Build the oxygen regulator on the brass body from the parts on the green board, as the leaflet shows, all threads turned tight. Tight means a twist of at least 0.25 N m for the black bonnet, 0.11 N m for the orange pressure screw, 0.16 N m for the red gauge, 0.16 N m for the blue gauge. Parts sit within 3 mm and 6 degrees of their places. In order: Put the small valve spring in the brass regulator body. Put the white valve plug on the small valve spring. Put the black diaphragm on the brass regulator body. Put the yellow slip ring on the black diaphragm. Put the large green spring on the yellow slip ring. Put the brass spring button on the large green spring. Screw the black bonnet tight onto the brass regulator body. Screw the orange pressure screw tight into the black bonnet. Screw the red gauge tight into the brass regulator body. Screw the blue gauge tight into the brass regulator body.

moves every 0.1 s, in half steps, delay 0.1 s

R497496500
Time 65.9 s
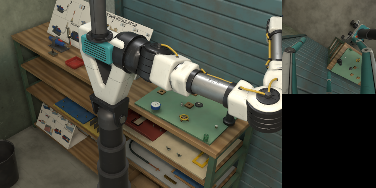C536 R630698505500600500424500565175t500404700i583548700m417548700e582643429

B500503500
B500511500
R493496502 B500523500
B500535500
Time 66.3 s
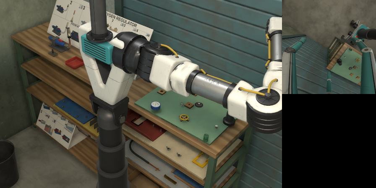C536 R630698506500600500424500565175t500404700i583548700m417548700e581643430

B500545500
B500553501
B500559501
B500562500
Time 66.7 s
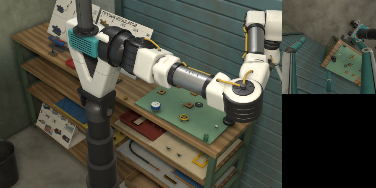C536 R612697521500600500424500565175t500404700i583548700m417548700e568643443

B500564500
B500565501
B500564501
B500560501
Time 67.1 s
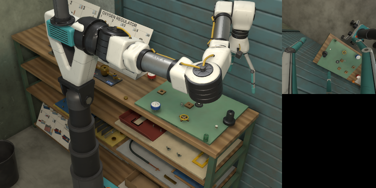C536 R593697538500600500424500565175t500404700i583548700m417548700e546643461

B500554500
B500547500
B500538500
B500527500
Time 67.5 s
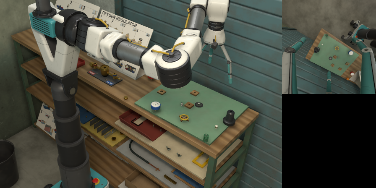C536 R574697554500600500424500565175t500404700i583548700m417548700e528643477

B500516500
hold
hold
R500492503500506500500t500501500i499500500m501500500 B500500500
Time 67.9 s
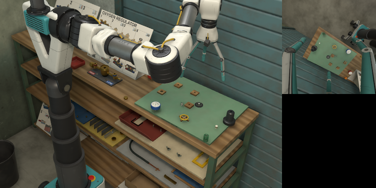C536 R568697559500600500424500565175t500404700i583548700m417548700e521643482

R494488516500514500500t500507500i494497500m506497500
R484512544500520500500t500512500i490494500m510494500
R476548566500522500500t500511500i490494500m509494500
R474582577500524500500t500511500i491494500m509494500
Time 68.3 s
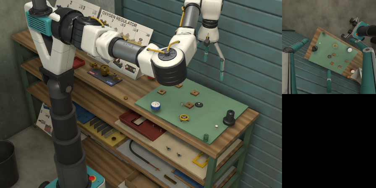C536 R569698562500600500429500571159t500414700i574543700m426543700e523643483

R475600581500526500500t500511500i491495500m510495500
R478608581501526498500t500511500i491495500m509495500
R478610581501526498500t500511500i491495500m509495500
R478610581501528498500t500511500i491495500m509494500
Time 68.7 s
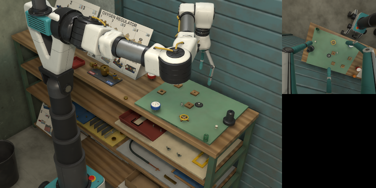C536 R566713573499600499439500579134t500427700i564537700m436537700e529647490

R478610581501528498500t500511500i490494500m510495500
R478610581501528498500t500511500i490494500m510495500
R478610581501526498500t500511500i490494500m510494500
R478610581501526498500t500511500i490494500m510494500
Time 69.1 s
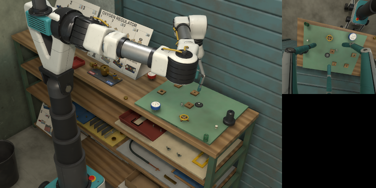C536 R563734588500600500454500589101t500444700i550529700m450529700e535655500

R478610581501526498500t500512500i490494500m510494500e526558569
R478610578501528498500t500512500i490494500m510494500e521558571
R480608573501526498500t500512500i489494500m510494500e517556567
R484600552501522498500t500512500i489494500m511494500
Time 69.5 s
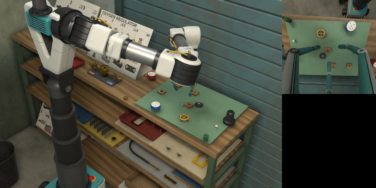C536 R560752602500600499468500595070t500460700i537521700m463521700e540665512

R490586531501516498500t500513500i489494500m511494500
R492566512t500513500i489494500m511494500
R495544503t500506500i489494500m511493500
R496524502t500505500i495497500m505497500
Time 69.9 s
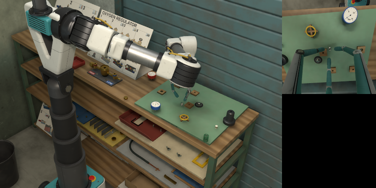C536 R559766607500600500476500597038t500477700i522513700m477513700e541672519

Rt500502500
Rt500507498i494497498m506497498
Rt500501500i498499500m502499500
Rt500504499i495497499m505497499
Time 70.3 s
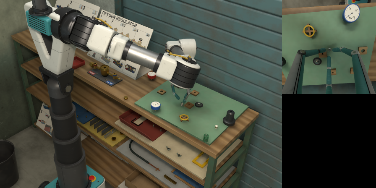C536 R558769607500600500476500597024t500483699i516509699m484509699e541674520

Rt500498501i501500501m499500501
hold
hold
R496494499i501501500m499501500
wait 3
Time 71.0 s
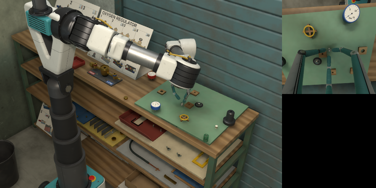C536 R558769607500600500476500597025t500481700i516510700m483510700e541673520

hold
R495510503500502500500
R493522505
R493530505
R496532502
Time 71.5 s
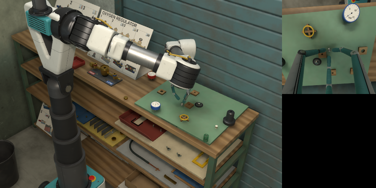C536 R558769607500600500477500597026t500481700i516510700m483510700e541674520

R496526499
R496518499
hold
R497504500
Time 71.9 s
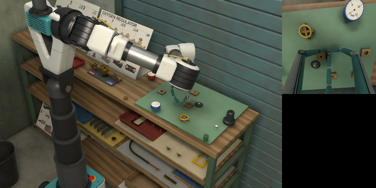C536 R558775608500600500477500597026t500481700i516510700m483510700e541676521

R497500500
hold
hold
Rt500503500i497498500m503498500
Rt500506500i495497500m505497500
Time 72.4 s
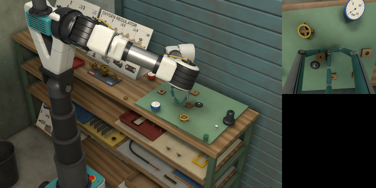C536 R558776608500600500477500597026t500481700i516510700m483510700e541677521

hold
Rt500506500i495497500m505497500
Rt500506500i495497500m505497500
Rt500506500i495497500m505497500
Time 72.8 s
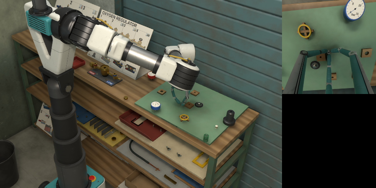C536 R558776608500600500477500597013t500488700i511507700m489507700e541677521

Rt500502499i498499499m502499499
Rt500506497i493496496m508496496
Rt500510496i488493494m513492494
Rt500511496i485491494m514491494
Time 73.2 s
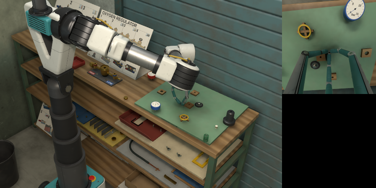C536 R558776608500600500477500597009t500490700i509506700m490506700e541677521

R496494499
R496478499
R492460504i487492494m514492494
R468448523
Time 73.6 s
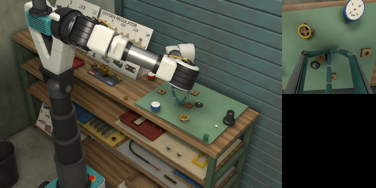C536 R558775608500600500477500597007t500491699i508505699m491505699e541676521

R438446542
R411456561
R394468573
R387478577e507526563
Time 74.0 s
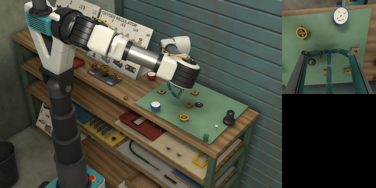C536 R550767613500600500477500597007t500491699i508505699m491505699e542676524

R383482579
R383482579
R382482578
R383482579
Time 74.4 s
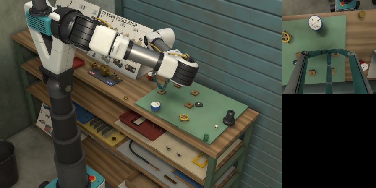C536 R532764626500600500477500597007t500491699i508505699m491505699e542681536

R383482579502500501500
R383482579
R383482579e480528604
R383482579
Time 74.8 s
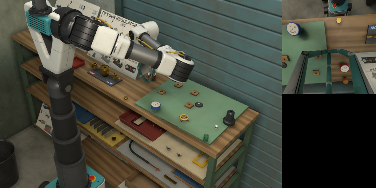C536 R513761639500600500477500597007t500491699i508505699m491505699e540688552

R383482579
R383482579
R382480578
R382482578
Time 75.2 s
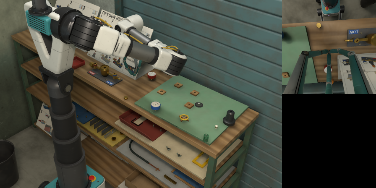C536 R494759653500600500477500597007t500491699i508505699m491505699e535693571

R380482579
R383482579
R383482579i486493494m514491494
R384484578e429496605
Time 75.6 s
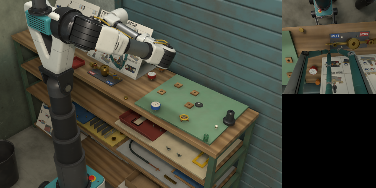C536 R475756666500600500477500597007t500491699i508505699m491505699e526696591

R388490573
R414512555
R443534536
R472540518
